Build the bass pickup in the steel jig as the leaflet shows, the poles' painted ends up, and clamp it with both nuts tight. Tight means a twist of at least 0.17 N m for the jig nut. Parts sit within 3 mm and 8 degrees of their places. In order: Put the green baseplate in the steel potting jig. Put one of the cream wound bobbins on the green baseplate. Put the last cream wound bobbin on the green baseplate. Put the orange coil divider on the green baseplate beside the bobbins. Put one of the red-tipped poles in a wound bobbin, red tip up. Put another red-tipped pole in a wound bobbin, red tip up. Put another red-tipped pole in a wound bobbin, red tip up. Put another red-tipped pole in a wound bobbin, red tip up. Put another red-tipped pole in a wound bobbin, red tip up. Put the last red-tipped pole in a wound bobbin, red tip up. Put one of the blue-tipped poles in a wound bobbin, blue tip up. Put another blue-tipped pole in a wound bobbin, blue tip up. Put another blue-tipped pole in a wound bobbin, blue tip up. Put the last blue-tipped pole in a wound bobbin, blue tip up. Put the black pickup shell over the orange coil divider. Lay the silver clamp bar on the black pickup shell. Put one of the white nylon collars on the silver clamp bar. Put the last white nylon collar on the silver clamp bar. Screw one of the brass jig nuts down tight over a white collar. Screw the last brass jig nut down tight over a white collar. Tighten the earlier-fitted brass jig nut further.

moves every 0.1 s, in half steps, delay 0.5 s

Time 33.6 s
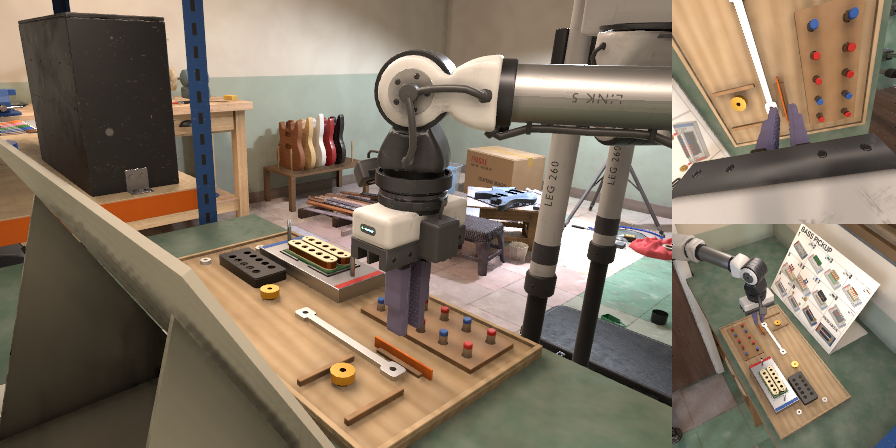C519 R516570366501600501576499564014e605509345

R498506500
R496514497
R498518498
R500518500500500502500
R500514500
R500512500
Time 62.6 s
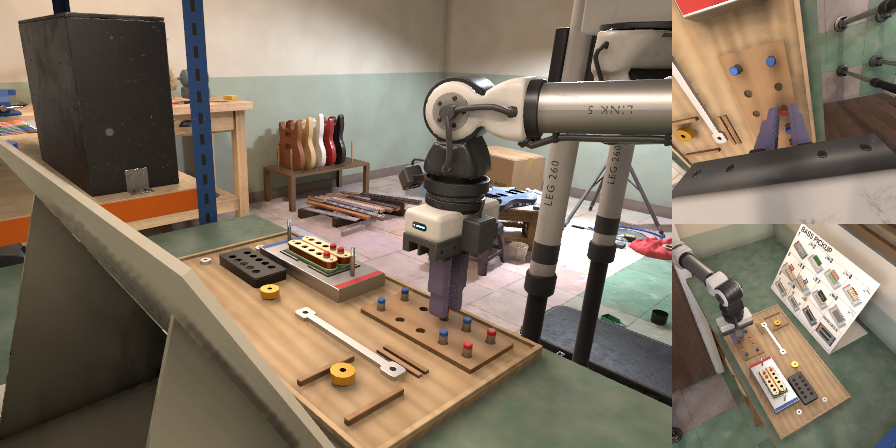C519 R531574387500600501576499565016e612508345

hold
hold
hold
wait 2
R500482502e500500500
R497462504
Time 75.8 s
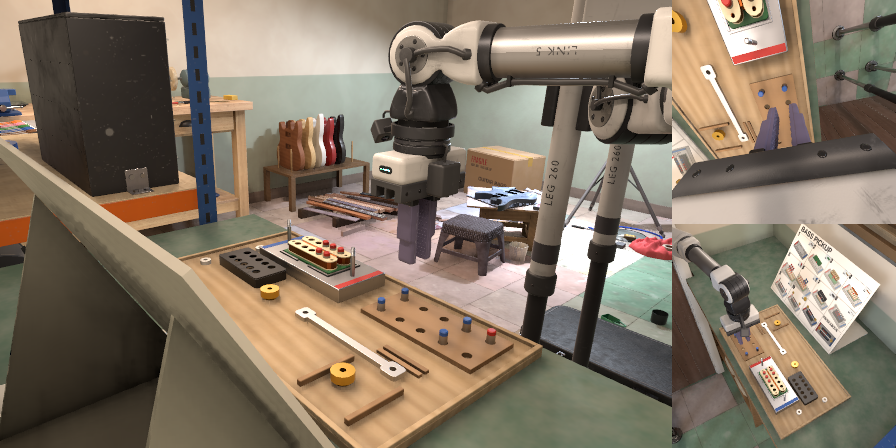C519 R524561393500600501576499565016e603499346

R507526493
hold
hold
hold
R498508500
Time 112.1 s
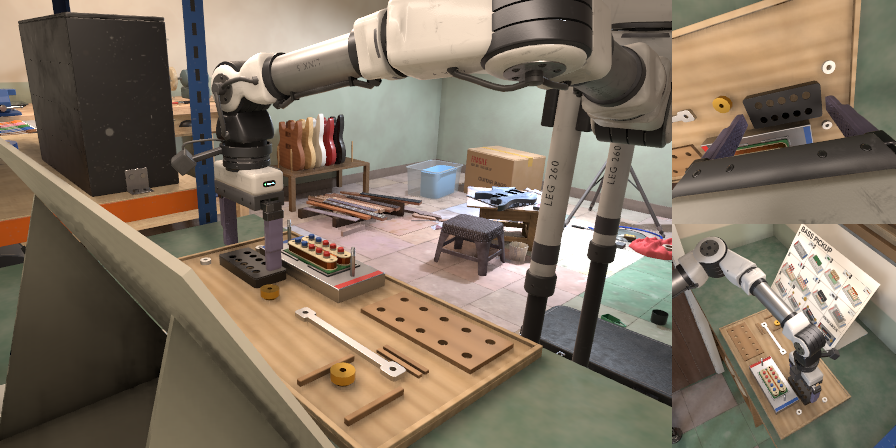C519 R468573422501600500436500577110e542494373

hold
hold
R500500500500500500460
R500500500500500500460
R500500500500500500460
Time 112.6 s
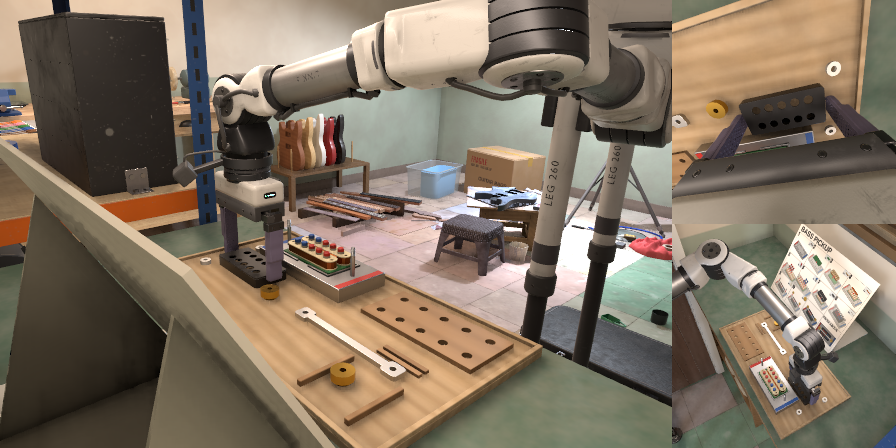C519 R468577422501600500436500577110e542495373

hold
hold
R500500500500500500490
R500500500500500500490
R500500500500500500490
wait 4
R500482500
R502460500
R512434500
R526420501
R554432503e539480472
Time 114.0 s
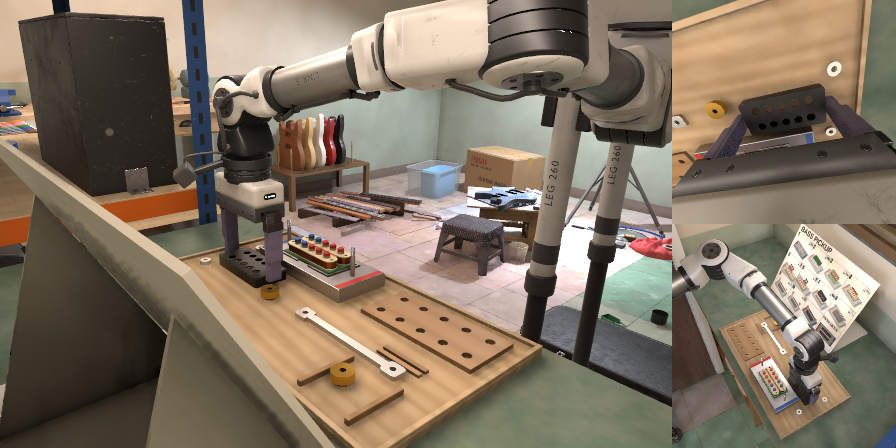C519 R468577422501600500436500577107e542496373

R579458502e550498458
R593488500e559498455
R591506502e555492463
R562524503500498498500
R530532501
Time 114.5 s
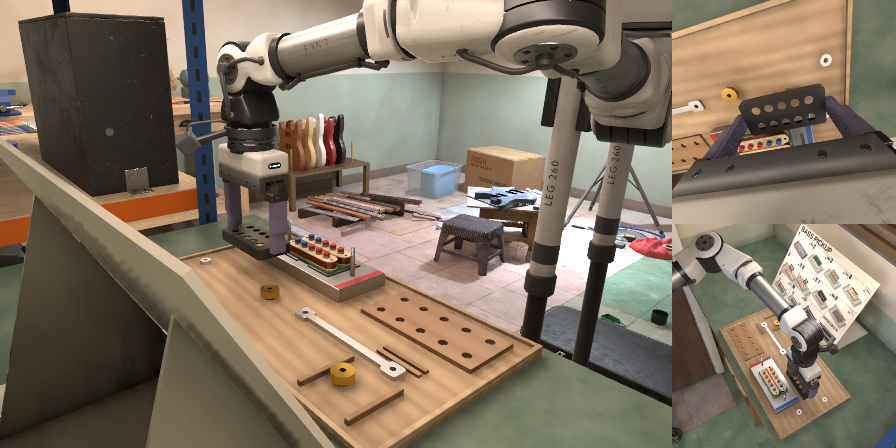C519 R471564422501600500436500577107e546489372

R510526500
R502510500
hold
hold
R500504500
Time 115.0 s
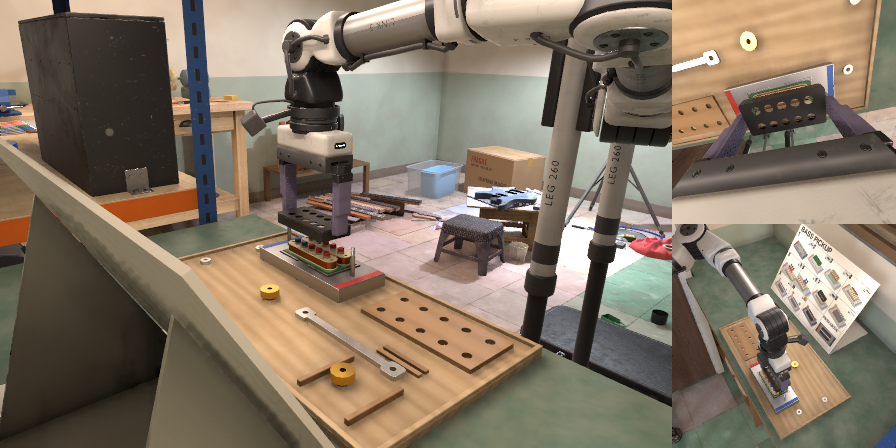C519 R491560423500600500436500577107e559487362

R500508500
R500518500
R500528500
R500530502
R500522502
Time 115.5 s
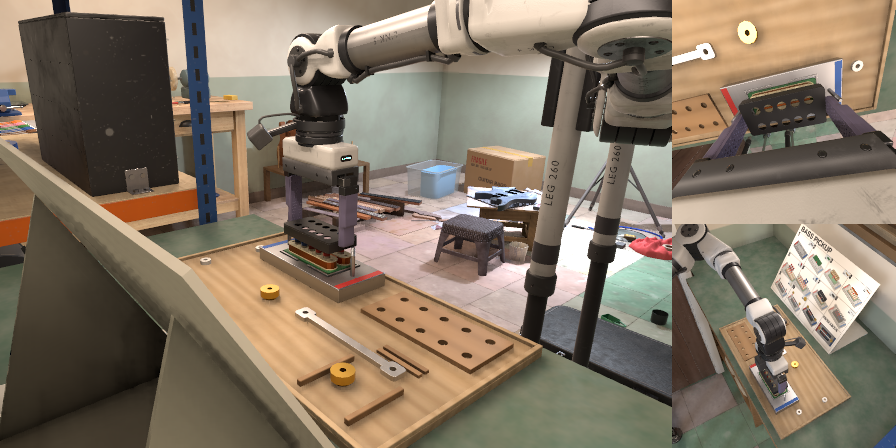C519 R493564423501600501436500576107e559489362

R500512500
hold
hold
R500500498500500500514
hold
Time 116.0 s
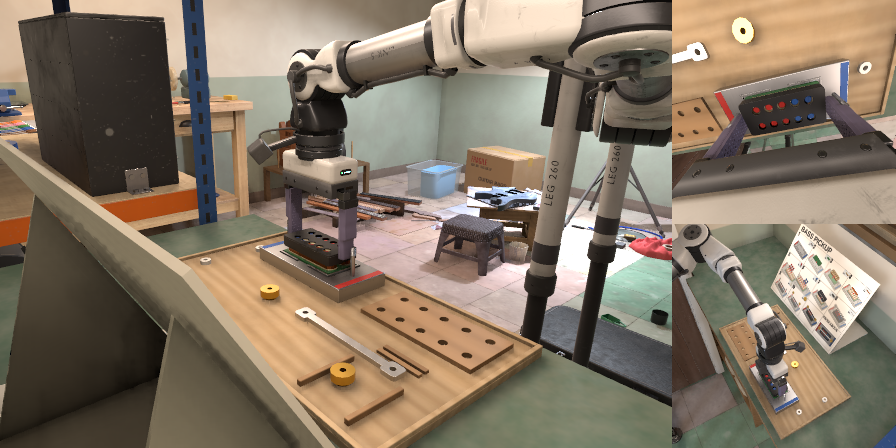C519 R493569423501600501436500576107e558491362

hold
hold
hold
hold
hold
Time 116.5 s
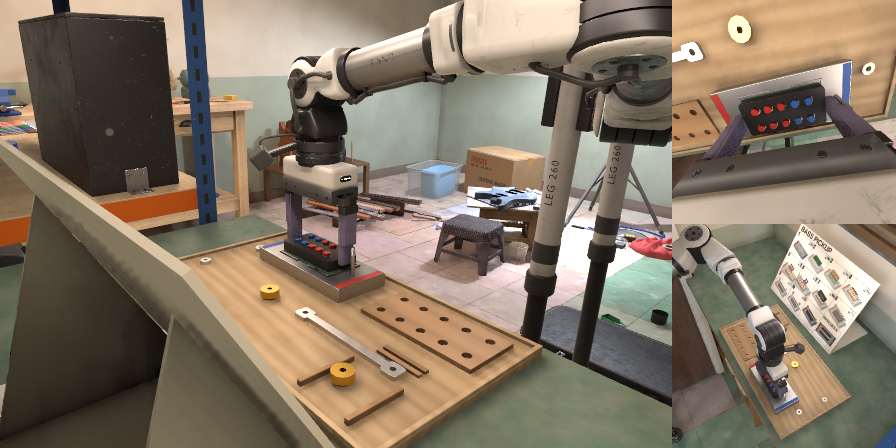C519 R493570423501600501436500577107e557492361

R500480502
R500458500500502500500
R501434494500510500500
R501424482500522500460e522488492
R501448458500550500460e528514479
R502482433500578500460e534532469
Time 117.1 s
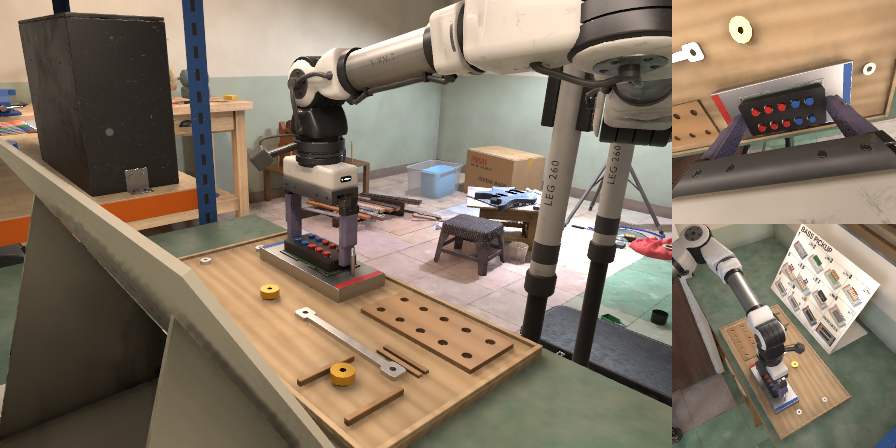C519 R493570423501600501436500577110e558492361

R502500421500592500500
R502502421500594500500
R502502421498594500460
R502500421498594500460
R502500421500596500460
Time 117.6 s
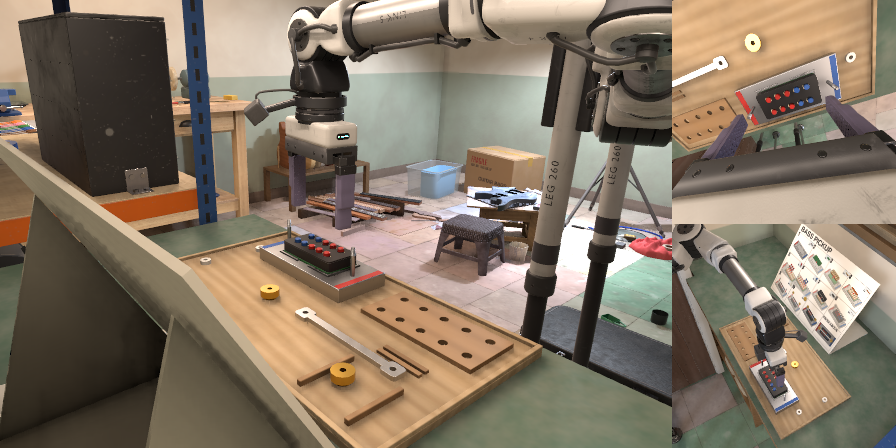C519 R493556419500600501451500587110e562489360

R501506425500590500465
R500540445498566500500
R500572467498540500500
R501574484500518500500
R501554494500506500500
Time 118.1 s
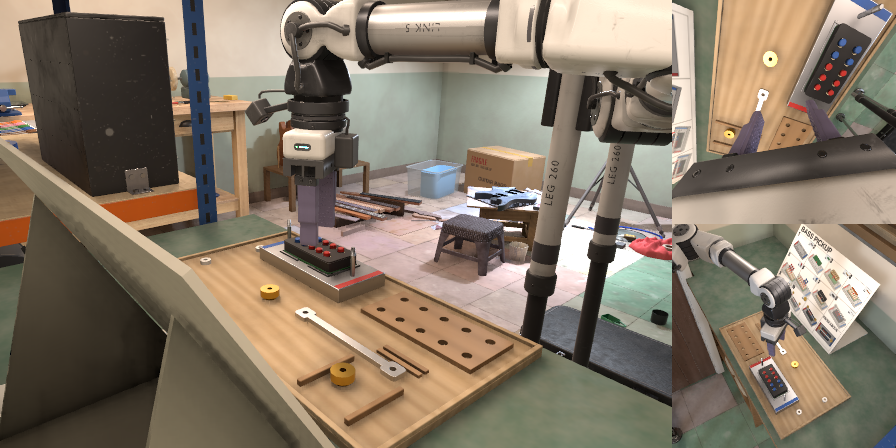C519 R493556398501600500534499594053e572497352

R500528500
hold
hold
hold
R500508500
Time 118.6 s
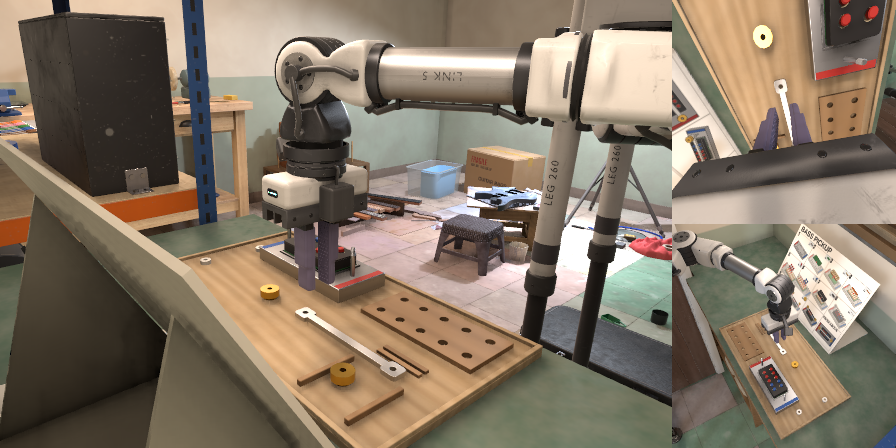C519 R493567385501600501577499564018e577506349

R500516500
R500526500
R500530500
R500526500
R500518500
R500510500
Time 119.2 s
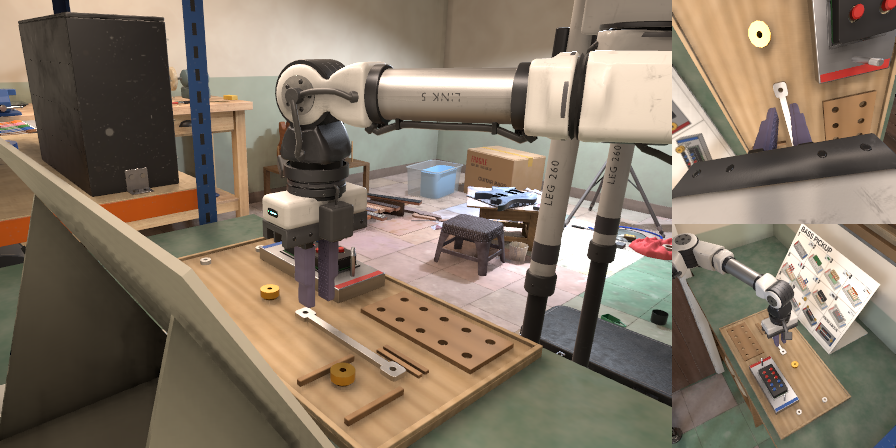C519 R493571385501600500577499564018e577508349

hold
R500502500
R500500500500500500482
hold
R500500500
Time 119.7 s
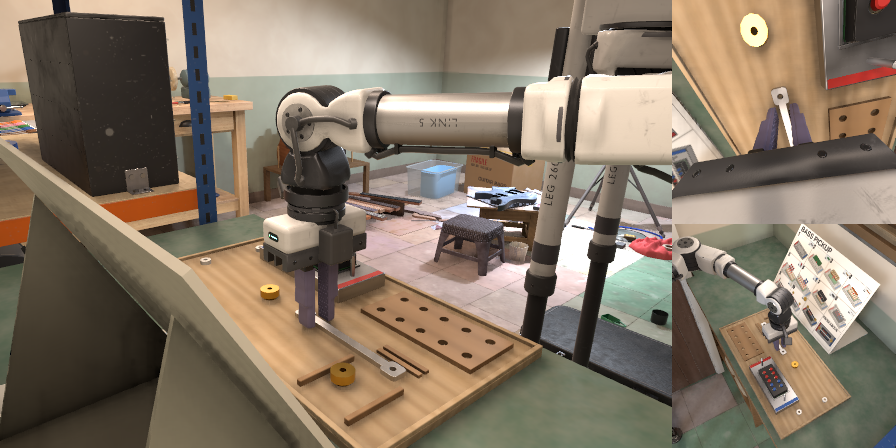C519 R493578385501600500577499564018e577511349

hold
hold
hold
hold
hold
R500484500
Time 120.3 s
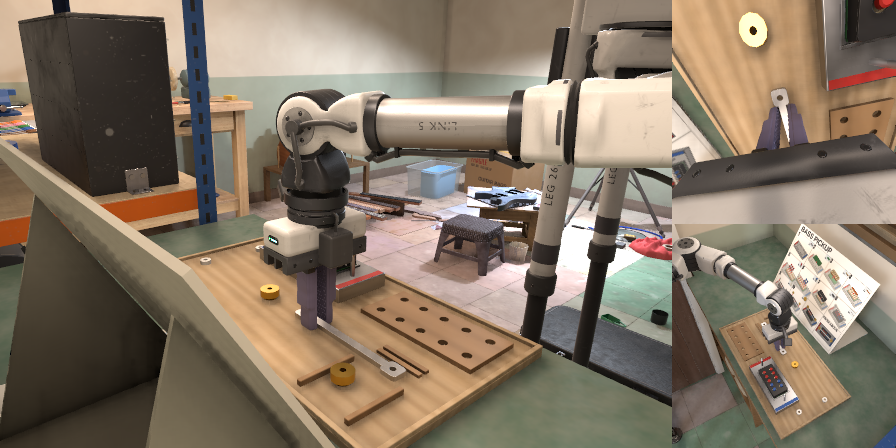C519 R493578385501600500577499564009e577512349

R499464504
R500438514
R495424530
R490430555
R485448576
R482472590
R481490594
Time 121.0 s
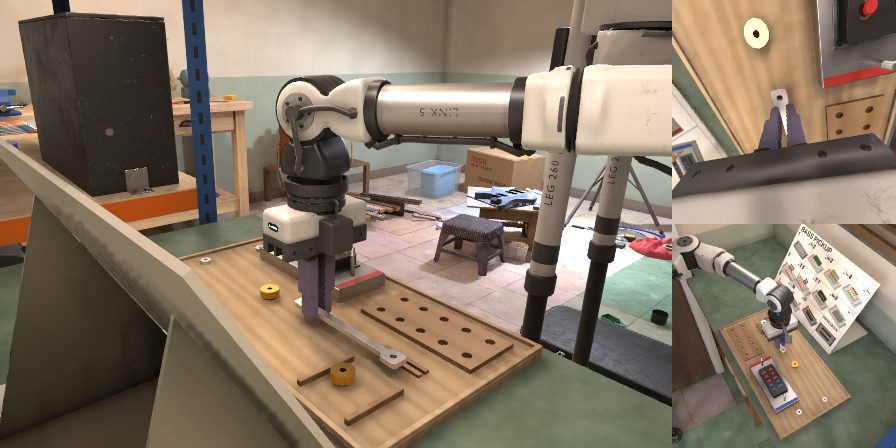C519 R493573386501600500577499564009e577510349

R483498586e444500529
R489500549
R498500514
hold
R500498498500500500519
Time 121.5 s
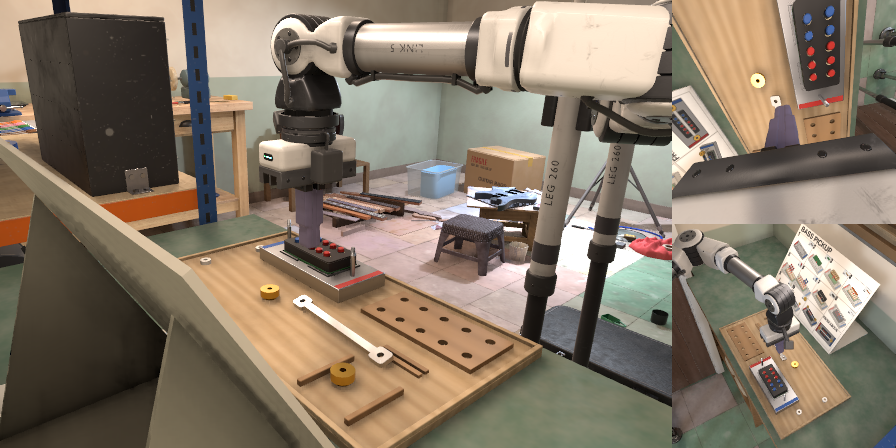C519 R490560404501600500577499564000e568501353

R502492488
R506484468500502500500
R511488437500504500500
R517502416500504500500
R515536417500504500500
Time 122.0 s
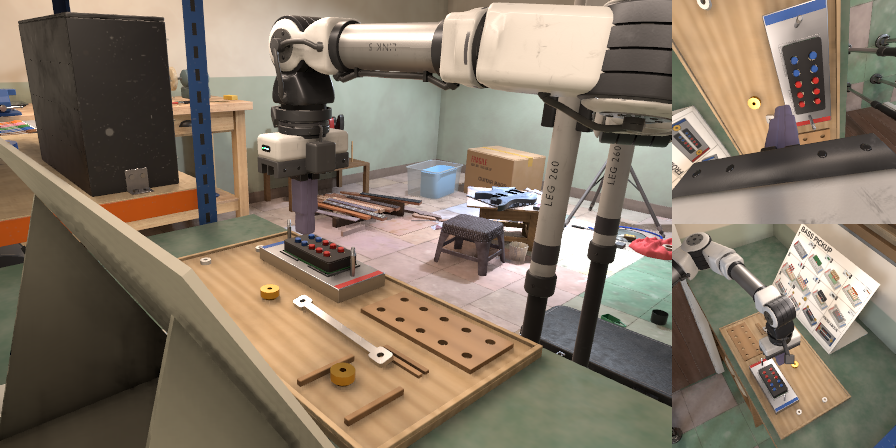C519 R488559412501600500577499564000e561501357

R511564437500504500500
R506566465
R502550486
R500526498500500500500
R500508500
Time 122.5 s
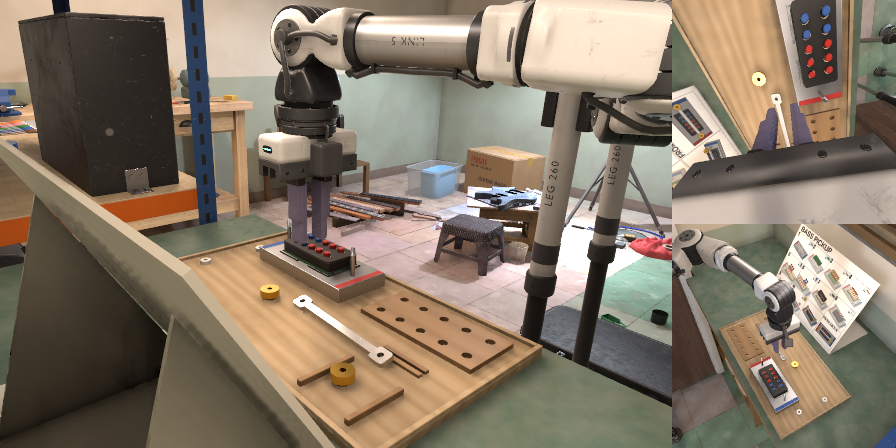C519 R491558398501600500578499562019e568501353

hold
hold
R500506500
R500516500
R500526500
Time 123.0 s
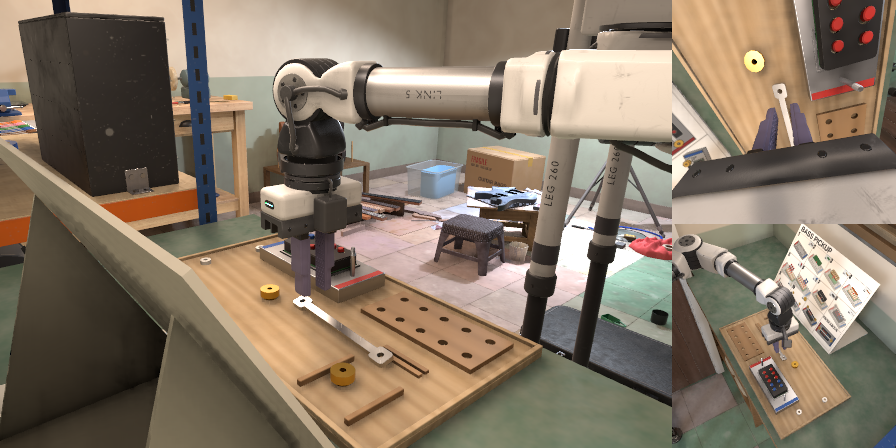C519 R492571392501600500579499561019e573508350

R500530500
R500524500
R500518500
R500510500
R500506500
hold
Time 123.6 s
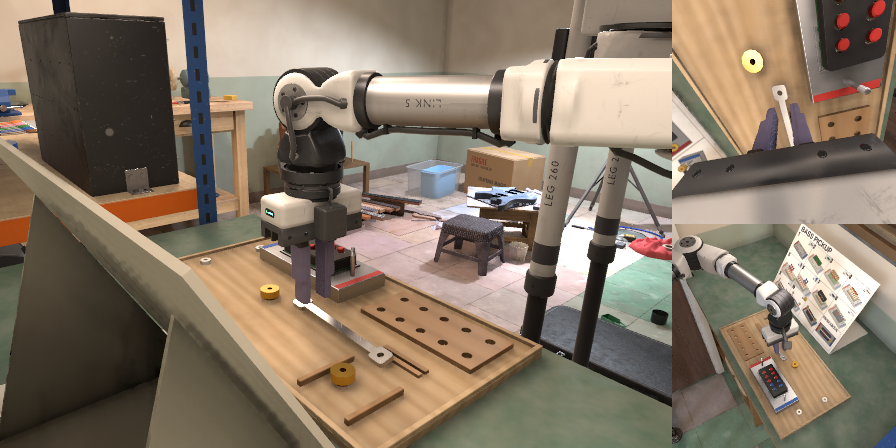C519 R492574392501600500579499561019e573509350

R500500500500500500481
hold
hold
hold
hold
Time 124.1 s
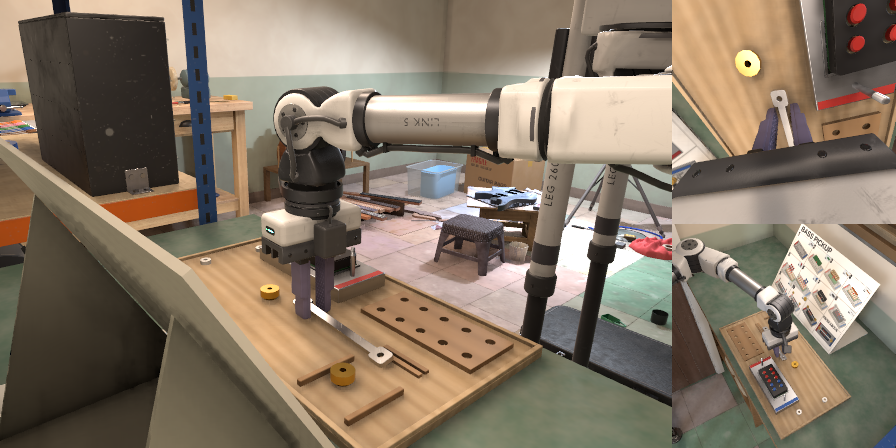C519 R492578392501600500579499561019e573511350

hold
hold
hold
R498500498
R495500495
R493500495
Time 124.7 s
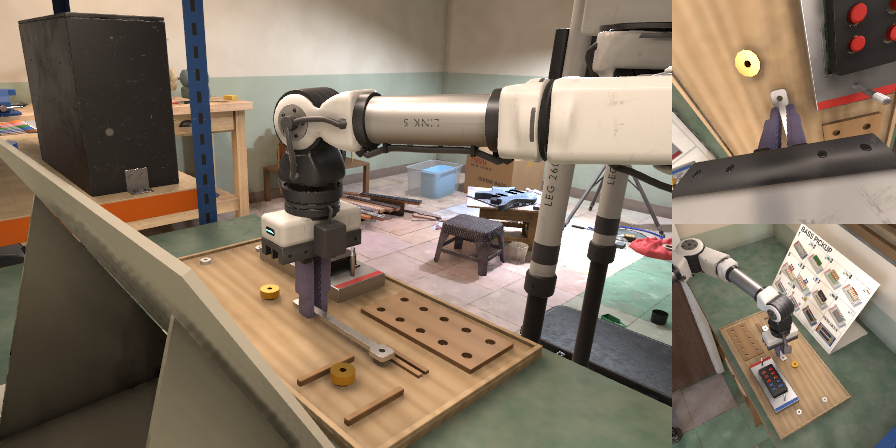C519 R492578392501600500579499561009e573512350

R493500495
R494500497500500500515
R498500498500500500510
hold
hold
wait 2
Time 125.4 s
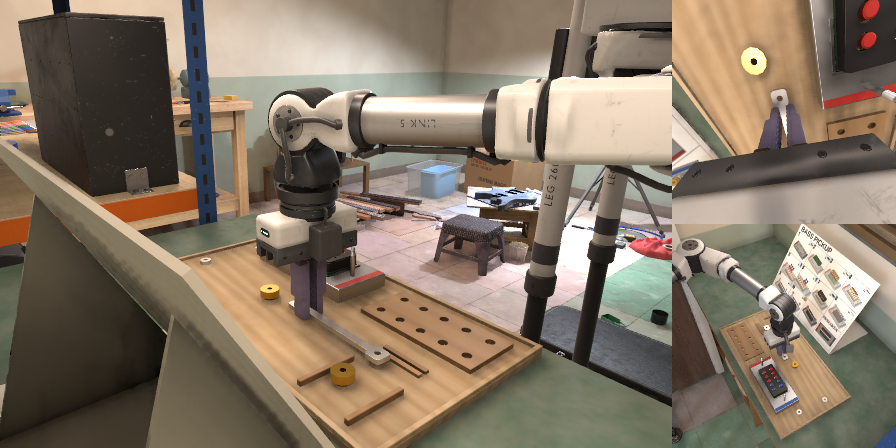C519 R491579391501600500579499561009e572512350

hold
hold
hold
hold
R500500500500500500481
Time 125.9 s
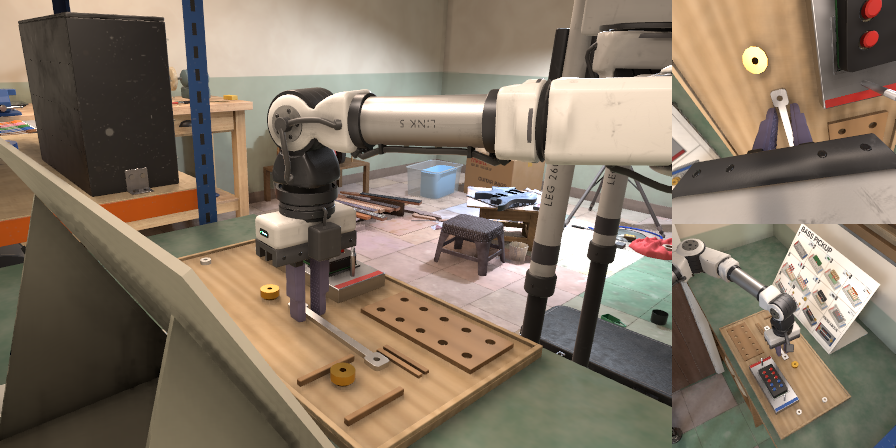C519 R491579390501600500579499561019e572512350

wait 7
R500480502
R499458506
R499432520
R495420540
R491432565500498500500
R487456587
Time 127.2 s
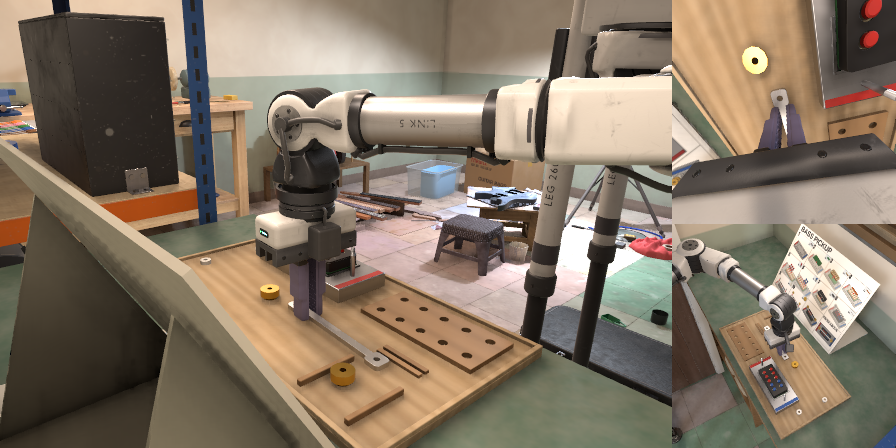C519 R491579390501600500579499561009e572512350

R484478601500498498500
R484492605500496498500e435496537
R484500605500496500500
R484504601
R488508579500498500500
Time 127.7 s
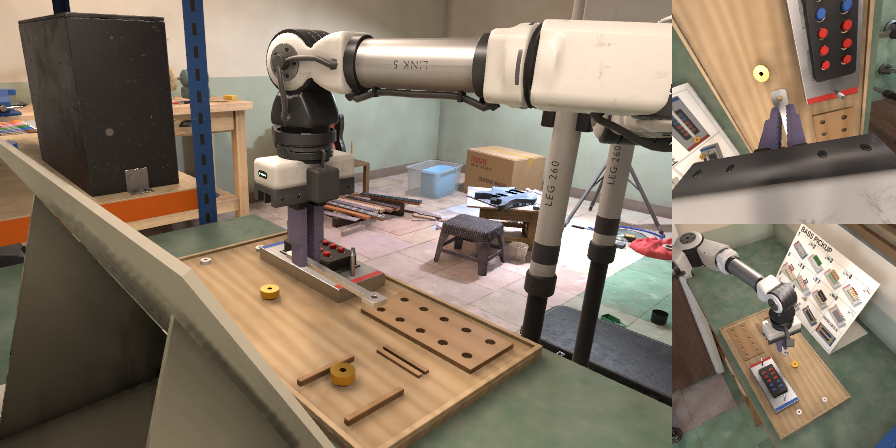C519 R489562398501600500579499562009e568503353

R491510551
R496508524
R499504508
hold
hold
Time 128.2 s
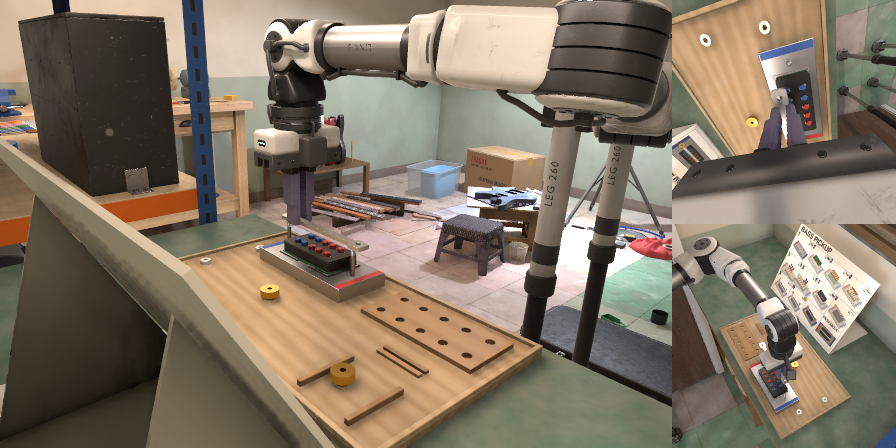C519 R485560426502600500577499564009e551501363

R500502500
R502506500500498500500
R502514500
R500522500
R498524500
R500522500
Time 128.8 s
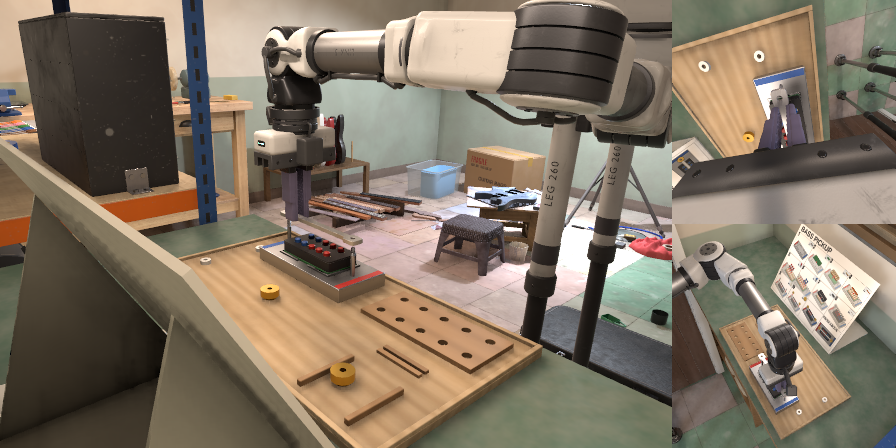C519 R484562433502600500577499564009e547501367

R500518500
R500514500
hold
R500502500
hold
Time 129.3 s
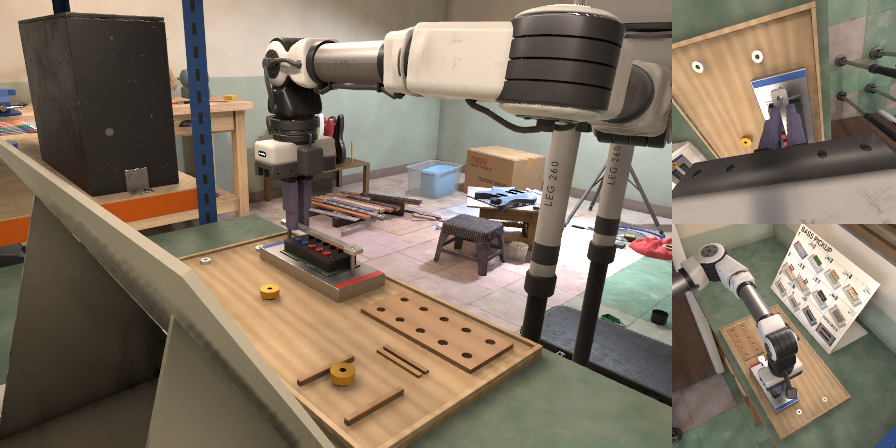C519 R484566433502600500576499565009e546503366

hold
hold
R500500500500500500515
R500500500500500500509
hold
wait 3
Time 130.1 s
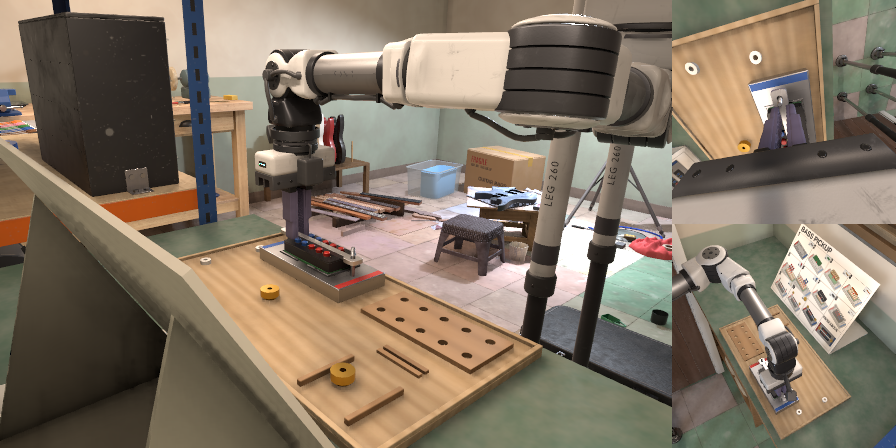C519 R484569433502600500576499565009e546505366

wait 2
R500476500
R495454503
R468450521
R438464540500500500506
R427500548
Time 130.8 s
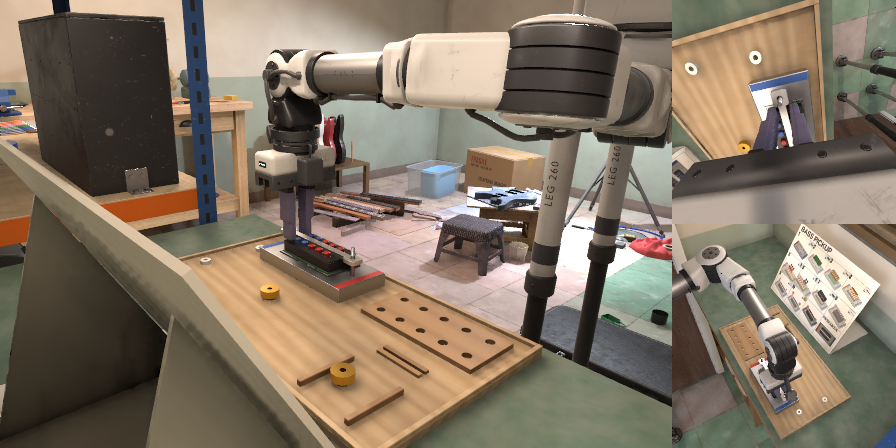C519 R484569433502600500576499565018e546505366

R434538541
R459558523
R484556507
R498536502
hold
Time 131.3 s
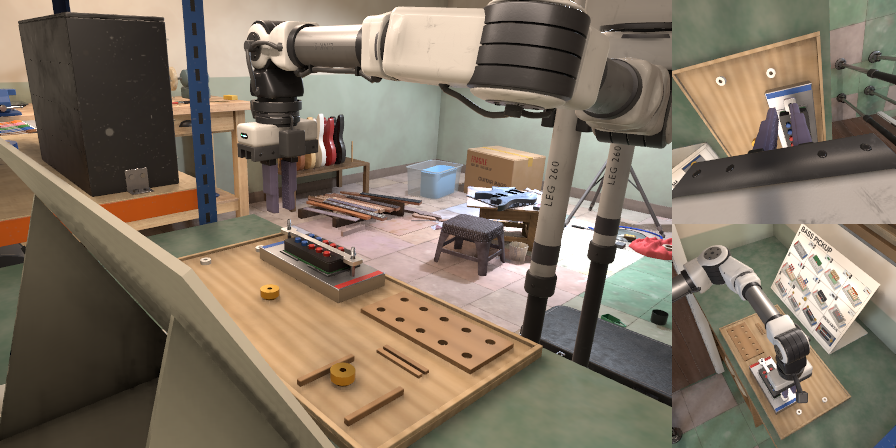C519 R475560438502600500576499565020e541500372

hold
hold
R500508500502500500500
R500516500
R500526500
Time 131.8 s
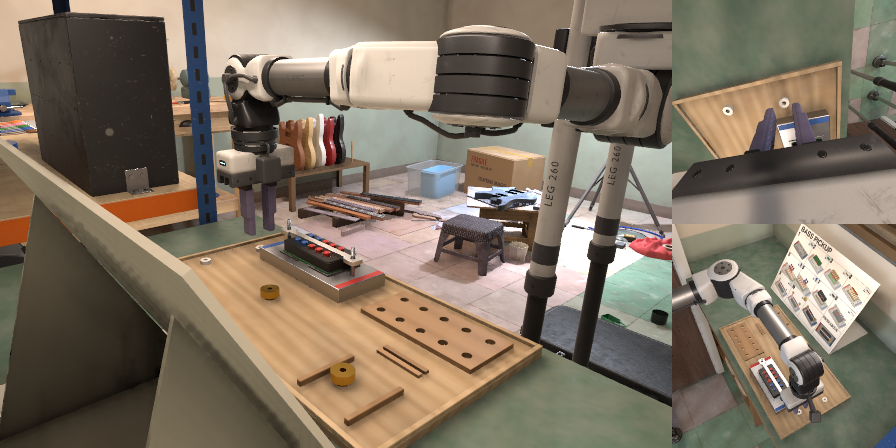C519 R469571443502600500576499565024e533506379

R500530500
R500526500
R500518500
R500512500
hold
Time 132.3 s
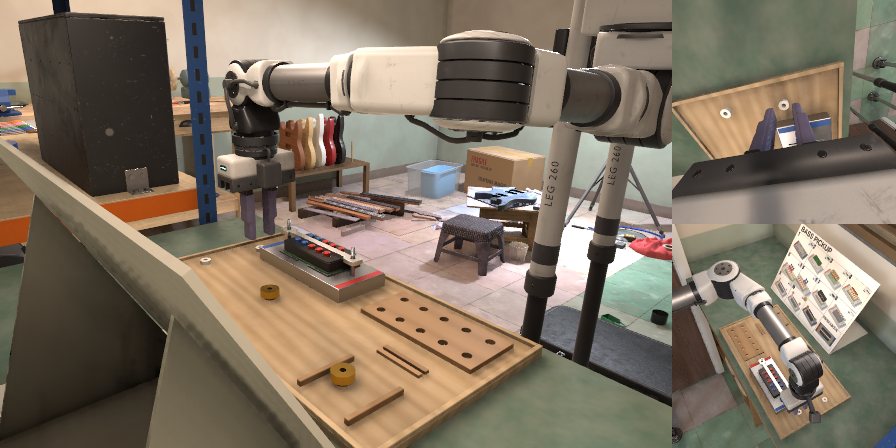C519 R469573443502600501576498565024e533507379

R500502500
R500500500500500500476
hold
hold
hold
